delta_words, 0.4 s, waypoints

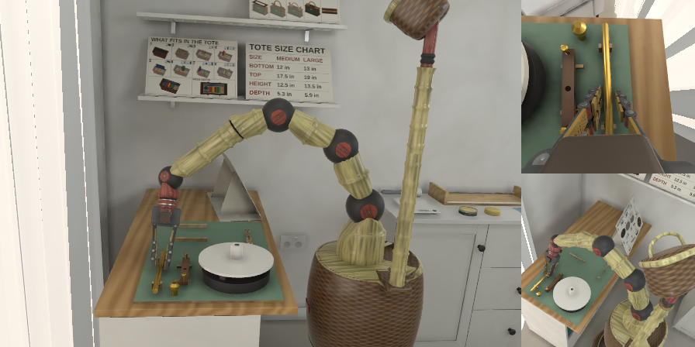R -289 672 1353, -4 92 -39, -99 -9 -11, 27. Camera 714, 1 26 97, 100 -5 0

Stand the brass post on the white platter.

R right 0 tipaway 0 close 20
